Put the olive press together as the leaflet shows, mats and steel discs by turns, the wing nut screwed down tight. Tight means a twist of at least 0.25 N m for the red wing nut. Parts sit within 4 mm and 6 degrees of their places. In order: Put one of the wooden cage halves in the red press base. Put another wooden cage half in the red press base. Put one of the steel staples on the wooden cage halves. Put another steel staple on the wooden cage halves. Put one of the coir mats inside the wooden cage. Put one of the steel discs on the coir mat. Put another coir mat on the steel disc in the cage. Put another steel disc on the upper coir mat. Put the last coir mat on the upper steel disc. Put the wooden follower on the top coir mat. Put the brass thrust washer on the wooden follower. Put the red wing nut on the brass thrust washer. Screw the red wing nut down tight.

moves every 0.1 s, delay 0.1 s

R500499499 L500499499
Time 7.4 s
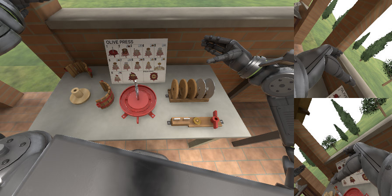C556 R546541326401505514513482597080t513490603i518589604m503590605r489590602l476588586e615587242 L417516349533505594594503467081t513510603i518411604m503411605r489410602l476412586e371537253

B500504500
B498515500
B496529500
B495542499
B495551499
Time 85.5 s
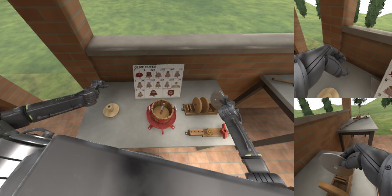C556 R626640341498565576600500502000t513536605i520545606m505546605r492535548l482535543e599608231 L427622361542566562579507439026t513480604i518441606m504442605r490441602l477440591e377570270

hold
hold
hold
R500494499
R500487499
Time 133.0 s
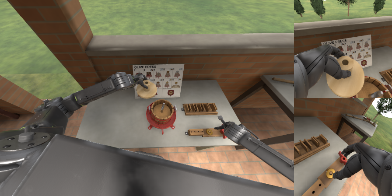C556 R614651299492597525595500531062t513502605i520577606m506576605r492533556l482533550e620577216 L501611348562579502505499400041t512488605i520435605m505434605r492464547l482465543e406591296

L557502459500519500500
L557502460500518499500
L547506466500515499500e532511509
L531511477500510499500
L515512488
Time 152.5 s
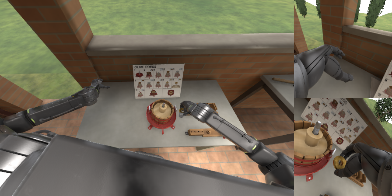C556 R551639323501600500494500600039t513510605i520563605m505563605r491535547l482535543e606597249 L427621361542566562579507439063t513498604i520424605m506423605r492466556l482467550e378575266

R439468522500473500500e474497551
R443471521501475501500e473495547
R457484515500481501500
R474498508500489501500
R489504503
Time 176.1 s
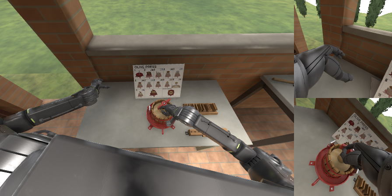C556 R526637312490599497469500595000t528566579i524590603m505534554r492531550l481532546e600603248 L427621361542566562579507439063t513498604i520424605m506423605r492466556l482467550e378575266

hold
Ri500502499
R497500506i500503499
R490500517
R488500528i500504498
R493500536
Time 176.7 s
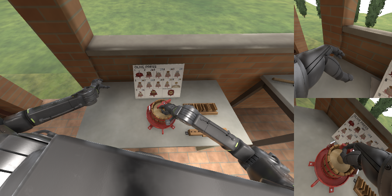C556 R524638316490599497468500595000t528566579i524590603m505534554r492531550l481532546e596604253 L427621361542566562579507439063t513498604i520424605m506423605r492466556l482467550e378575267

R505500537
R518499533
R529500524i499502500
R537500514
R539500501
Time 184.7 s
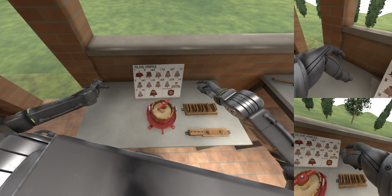C556 R566597328462584538548483586000t528566579i524592601m505534554r492531550l481532546e615590232 L427621361543566562579507439063t513498604i520424605m506423605r492466556l482467550e378575266

R560519523510537519500
R555522521510534517500
R543519515508527514500
R529514510505519509500e484518500
R516508504503511505500
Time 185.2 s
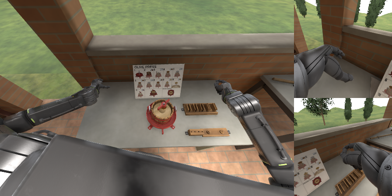C556 R589603338466568565585492553000t528566579i524592601m505534554r492531550l481532546e606601228 L427621361542566562579507439063t513498604i520424605m506423605r492466556l482467550e378575266

hold
hold
hold
hold
Rt500499501
Rt499490510i498499501m500498507r500499502
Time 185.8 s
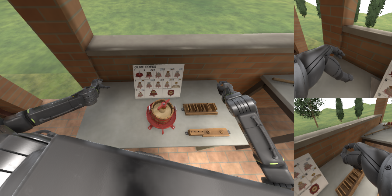C556 R592604339469566569588493547000t528566579i524592601m505534554r492531550l481532546e605602229 L427622361542566562579507439063t513498604i520424605m506423605r492466556l482467550e378575266

Rt495466524i496498502m499505529r500498518l501496508
Rt491443525i495497502m499526546r499514544l500502530
Rt488441515i495497502m499555542r498543550l497528544
Rt489453502m499551523r498555534l493555532
Rt492473497r499543511l494550512
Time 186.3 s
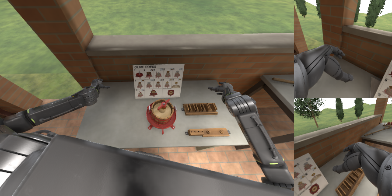C556 R592604339469566569588493547069t517502606i518590604m504578606r490565603l477555592e605602229 L427622361542566562579507439063t513498604i520424605m506423605r492466556l482467550e378575266

Rm500512499l500529496
Rm500504500r500511498l500512494
Rl501506497
Rl500506497
hold
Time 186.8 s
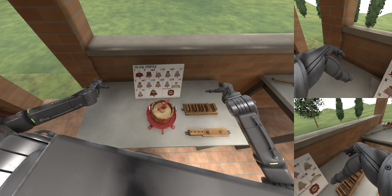C556 R592604339469566569588493547080t512490603i518589604m503590605r490589602l477586587e605602229 L427622361542566562579507439063t513498604i520424605m506423605r492466556l482467550e378575266

hold
hold
hold
hold
hold
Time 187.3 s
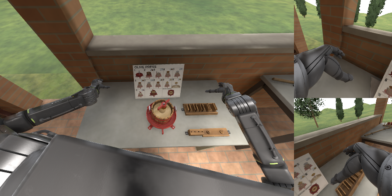C556 R592604339469566569588493547080t512489603i518589604m503590605r490590602l477587586e605602229 L427622361542566562579507439063t513498604i520424605m506423605r492466556l482467550e378575266

hold
hold
hold
hold
hold
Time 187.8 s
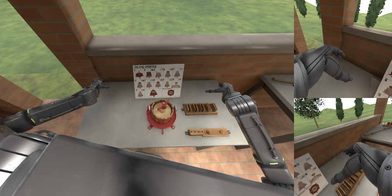C556 R592604339469566569588493547080t512489603i518589604m503590605r490590602l477587586e605602229 L427622361542566562579507439063t513498604i520424605m506423605r492466556l482467550e378575266

done
